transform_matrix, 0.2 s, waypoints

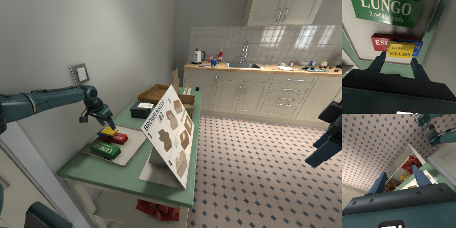R 451 -196 271, 7 13 -99, -87 49 0, 70. L 518 559 97, 25 0 -97, 7 100 2, 68. Base. Camera 112 34 508, 79 33 -51, 38 -92 0
right matrix: -0.486 -0.871 0.072 0.451 -0.861 0.492 0.130 -0.196 -0.148 0.002 -0.989 0.271; gripper: 0.070
left matrix: -0.965 0.068 0.255 0.518 0.072 0.997 0.004 0.559 -0.254 0.022 -0.967 0.097; gripper: 0.068
base: 0.000 0.000 0.000

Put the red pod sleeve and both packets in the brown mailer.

right matrix: -0.486 -0.871 0.071 0.451 -0.861 0.492 0.130 -0.196 -0.148 0.002 -0.989 0.271
left matrix: -0.910 0.361 0.202 0.519 0.364 0.931 -0.025 0.552 -0.197 0.051 -0.979 0.099
